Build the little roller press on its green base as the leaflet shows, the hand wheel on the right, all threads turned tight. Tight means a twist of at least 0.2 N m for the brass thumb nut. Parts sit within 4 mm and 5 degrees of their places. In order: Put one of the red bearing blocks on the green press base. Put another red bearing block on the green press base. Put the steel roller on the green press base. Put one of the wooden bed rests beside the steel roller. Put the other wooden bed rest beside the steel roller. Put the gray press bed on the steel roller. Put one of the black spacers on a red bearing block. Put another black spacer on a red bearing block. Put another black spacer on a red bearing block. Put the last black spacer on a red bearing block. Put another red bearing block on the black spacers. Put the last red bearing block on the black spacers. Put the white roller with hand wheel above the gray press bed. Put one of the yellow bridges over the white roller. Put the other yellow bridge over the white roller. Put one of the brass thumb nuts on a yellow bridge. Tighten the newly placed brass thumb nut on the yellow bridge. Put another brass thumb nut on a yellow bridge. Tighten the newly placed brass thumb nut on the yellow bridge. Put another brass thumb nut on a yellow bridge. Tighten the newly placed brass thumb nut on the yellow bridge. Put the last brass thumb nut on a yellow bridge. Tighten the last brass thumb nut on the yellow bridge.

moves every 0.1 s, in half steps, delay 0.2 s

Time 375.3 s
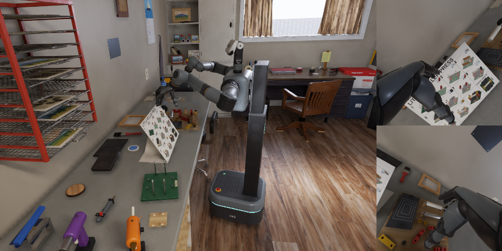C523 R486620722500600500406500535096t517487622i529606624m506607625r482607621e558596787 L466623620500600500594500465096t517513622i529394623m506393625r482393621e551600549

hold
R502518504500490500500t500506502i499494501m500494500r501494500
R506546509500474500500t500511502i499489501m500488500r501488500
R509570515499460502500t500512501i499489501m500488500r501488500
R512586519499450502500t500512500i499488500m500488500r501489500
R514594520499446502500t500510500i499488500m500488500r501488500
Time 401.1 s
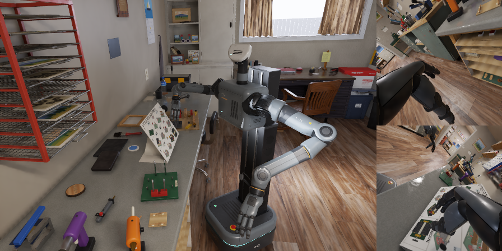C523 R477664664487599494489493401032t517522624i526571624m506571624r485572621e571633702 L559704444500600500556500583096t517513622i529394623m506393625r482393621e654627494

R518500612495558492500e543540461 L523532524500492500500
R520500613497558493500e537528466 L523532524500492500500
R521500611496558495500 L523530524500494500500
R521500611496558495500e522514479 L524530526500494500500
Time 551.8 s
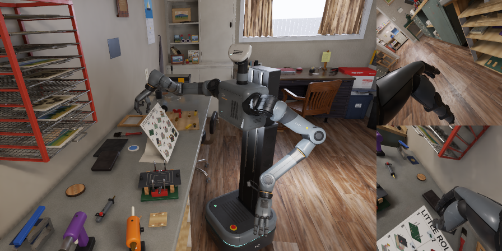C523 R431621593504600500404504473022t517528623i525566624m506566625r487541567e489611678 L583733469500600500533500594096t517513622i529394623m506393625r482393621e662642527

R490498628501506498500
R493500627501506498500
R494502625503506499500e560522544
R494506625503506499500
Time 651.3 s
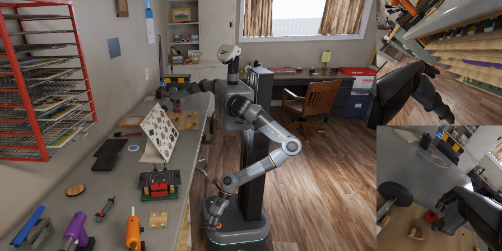C523 R466693791500600501518499598034t517521624i526572625m506572625r485572621e532621712 L528733475500600500563500577096t517513622i529394623m506393625r482393621e623642503

hold
hold
hold
Rt500505500i500496500m500497500r500497500
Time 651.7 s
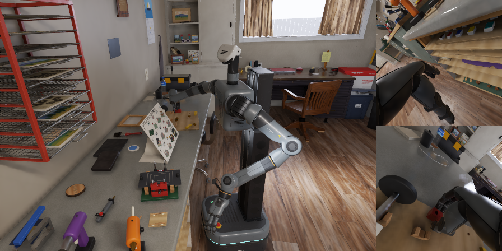C523 R466695791500600501518499598034t517521624i526572625m506572625r485572621e531623711 L528733475500600500563500577096t517513622i529394623m506393625r482393621e623642503

R500500500500502500500t500507500i499494500m500495500r501494500
Ri499494500m500495500
R500500500500498500500t500505500i499493500m500495500r501494500
Rt500505500i499493500m500495500r501494500
Rt500500499i499493500m500495500r501494500
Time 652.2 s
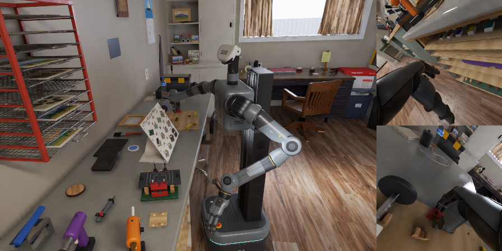C523 R466695791500600501518499598022t517527624i525565625m506566625r486566621e531623711 L528733475500600500563500577096t517513622i529394623m506393625r482393621e623642503

Ri500497500m500495500r501494500
Rm500495500r500499499
Ri500500499m500495500
Ri500496499m500499500r500499499
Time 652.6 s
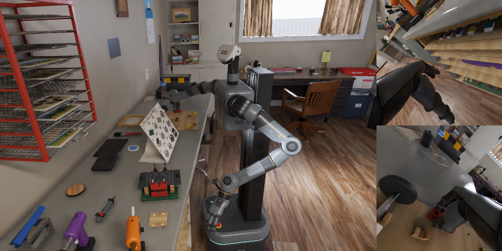C523 R466695791500600501518499598018t517526623i525561626m506561625r486560622e531623711 L528733475500600500563500577096t517513622i529394623m506393625r482393621e623642503

Rt501514497i499490497m500497498
R500498500t503526492i499484494m500494496r500498499
R500490500t504533487i498481492m500491495r500497499
R500480500t504532488
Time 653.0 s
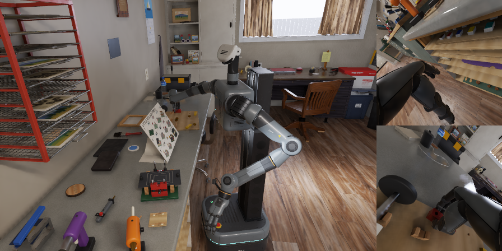C523 R466695791500600501518499598015t516528623i525559625m506559624r486560620e531623711 L528733475500600500563500577096t517513622i529394623m506393625r482393621e623642503

R500472500m500491496
R503466499
R503458499r500496499
R500456500
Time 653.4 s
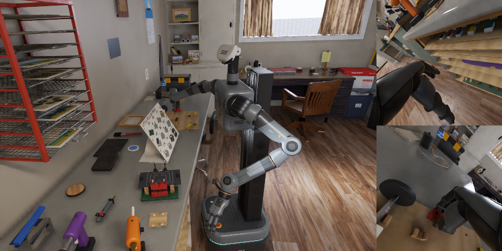C523 R466691791500600501518499598014t516528623i525559625m506559624r486560620e533619713 L528733475500600500563500577096t517513622i529394623m506393625r482393621e623642503

R500472500
hold
hold
hold
